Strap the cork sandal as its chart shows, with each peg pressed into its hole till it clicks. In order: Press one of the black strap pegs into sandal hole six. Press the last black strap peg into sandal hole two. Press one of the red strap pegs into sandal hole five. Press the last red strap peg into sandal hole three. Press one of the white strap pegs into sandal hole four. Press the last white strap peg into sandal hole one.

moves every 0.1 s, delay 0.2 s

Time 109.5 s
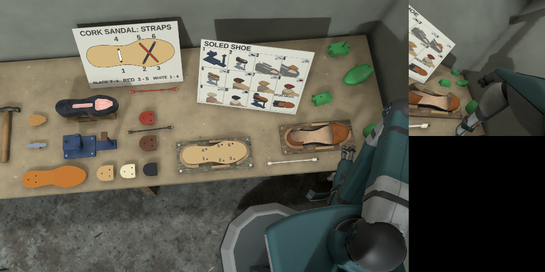C573 R620813319516588544539454579096t515488623i521606624m504606625e629717329

hold
Rm500498500
Ri498500500m500481499
Ri496500500m500456485
Ri495500500m501445462
Rm502459456
Ri498500500m502483469
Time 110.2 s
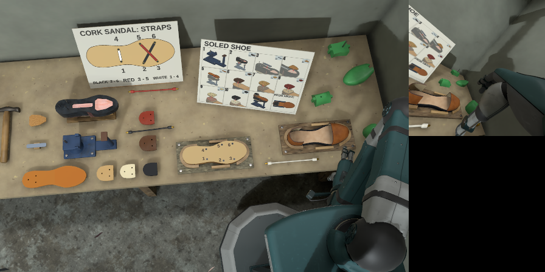C573 R620813319516588544539454579086t515488623i518605624m504572617e629717329

hold
Rm500499494
Rt500501500i499499500m500500496
R505495508t500511501i500489501m500500497
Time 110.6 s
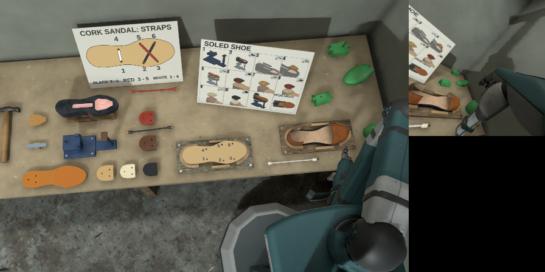C573 R620813319516588544539454579072t515488623i516605624m506544579e629717329

R513488521500501500500t500515501
R519481531500502500500t500514498i500486495
R522476536500502500500t500511492i500487488
R523472536500502500500t500512484i500486483
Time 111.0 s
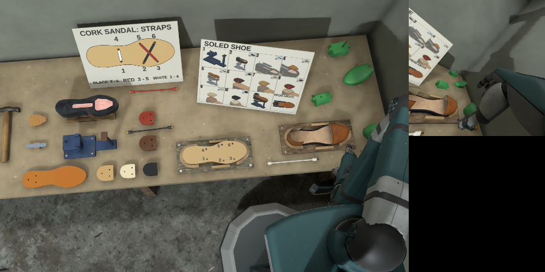C573 R624810325517588544540454579054t515500624i516594625m506544575e630711330

R523469533500502500500t501510485i501489488
R523466531500502500500t501512490i501489494
R523464530500502500500t501512496i501490499
R522462527500502500500t501510499i501495500
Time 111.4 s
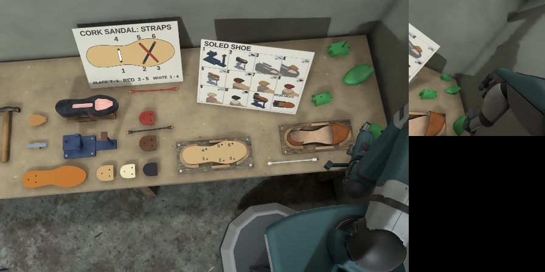C573 R634797340518588543543454578030t516515609i516576608m506544575e632687327

R521459524500502500500t500502499i501496500
R520457520500502500500t500499500
R519456517500502500500
R518454514500502500500t501503500i500499500
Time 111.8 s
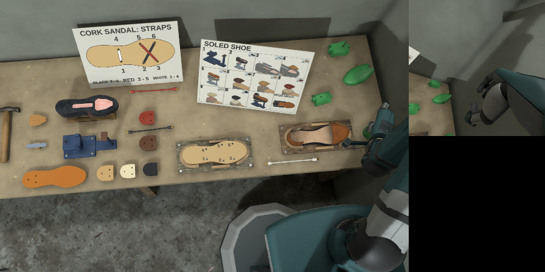C573 R643780352519589542545454576017t517524606i517568608m506544575e630662318

R516452511500502500500t500500499
R514451508500502500500t500504498i500495498m500500498
R513451505500502500500t500501500i500499500m500500499
R512450502500502500500t500504500i500496499m500500499
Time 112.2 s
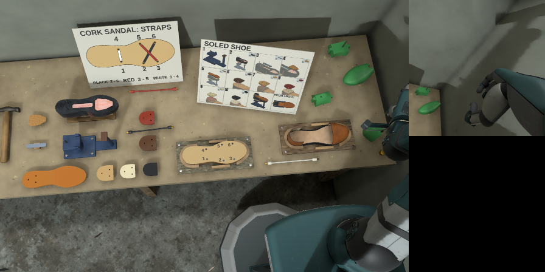C573 R651760358520589542548454575016t517525606i518567608m506544575e624641303

R510450498500502500500t500501501i500502501m500500501
R509450496500502500500
R508449495500502500500
R512453502500502499500
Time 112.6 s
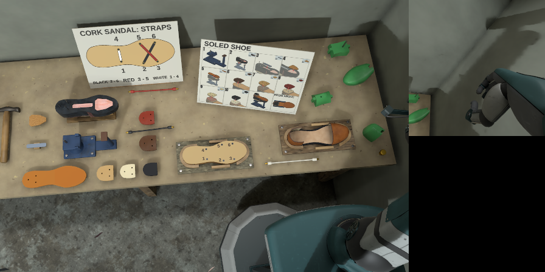C573 R656738358522589541550454573011t517528606i518565607m506544574e614626283

R518459514
R520468522500501500500
R520477523
R514486516
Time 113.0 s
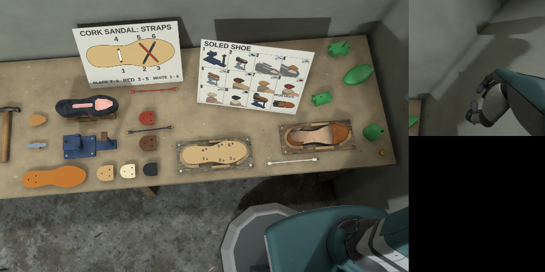C573 R660720360523588540551453572012t517528606i518566608m506544574e605620268

R506494506
hold
R500500500
hold
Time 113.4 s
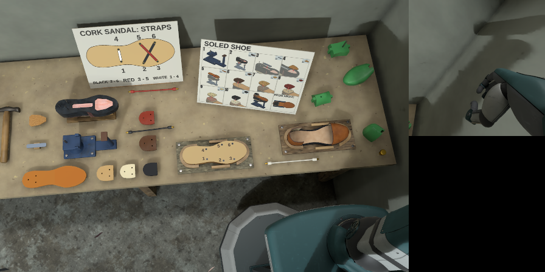C573 R666713367523589540552454572012t517528606i518566608m506544574e606621269

hold
hold
B500500504
B500500511
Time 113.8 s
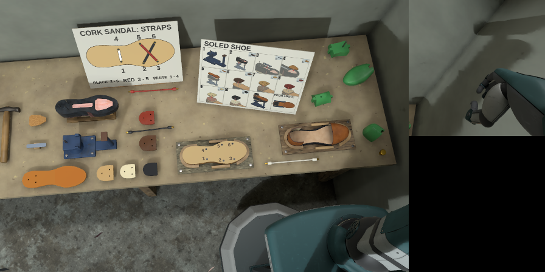C573 R666713367524588540552454572012t517528606i518566608m506544574e606621269

B500500518
R500500500500500500500 B500500525
R499500500 B500500532
B500500539
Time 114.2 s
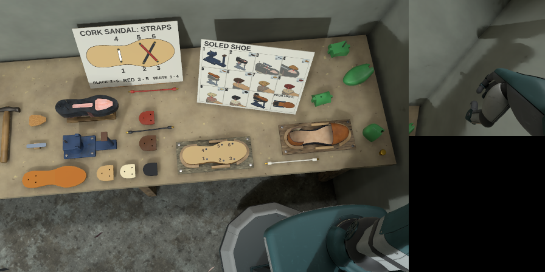C573 R661713369522588541549454574012t517528606i518566608m506544574e605621269

B500500545
B500500550
B500500555
R499500500 B500500561
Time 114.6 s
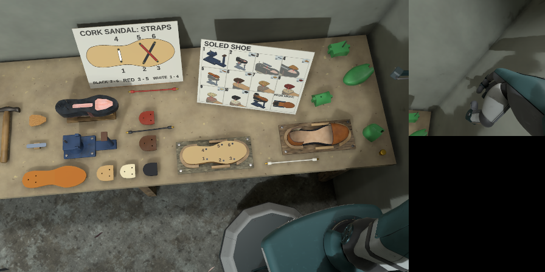C573 R644713376517588544540454579012t517528606i518566608m506544574e601621270

B500500566
B500500570
B500500573
B500500576
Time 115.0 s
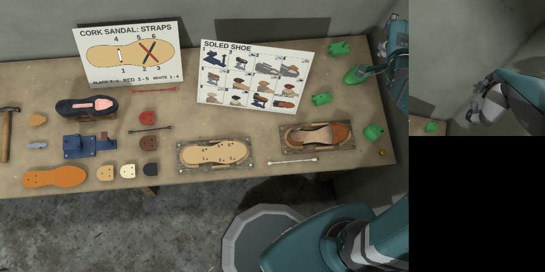C573 R617713383508588546524454585012t517528606i518566608m506544574e595621270

B500500579
B500500581
B500500582
B500500583
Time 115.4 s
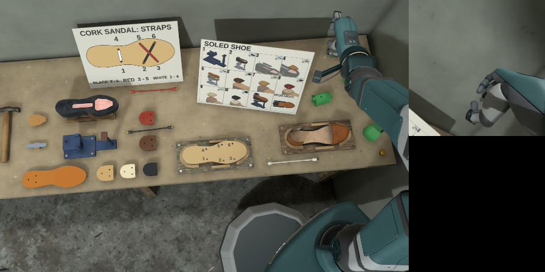C573 R586713384498588547506454588012t517528606i518566608m506544574e588621269

B500500583
B500500582
B500500581
B500500580
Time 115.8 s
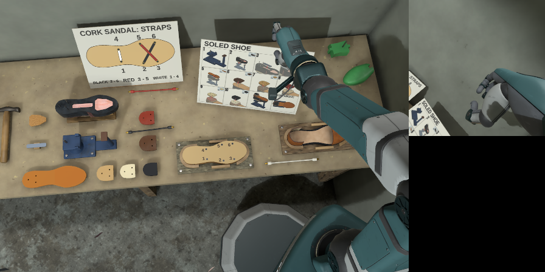C573 R545713374485588544480454586012t517528606i518566608m506544574e580621265

B500500578
B500500575
B500500570
B500500566
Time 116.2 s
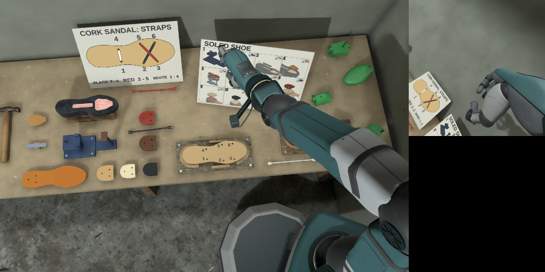C573 R517713360476588540462454580012t517528606i518566608m506544574e574621260

B500500563
B500500558
B500500552
B500500546
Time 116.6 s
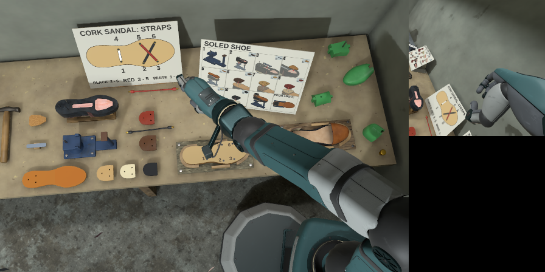C573 R491713339468588533445454570012t517528606i518566608m506544574e570621255

B500500540
B500500534
R500500500 B500500527
B500500520
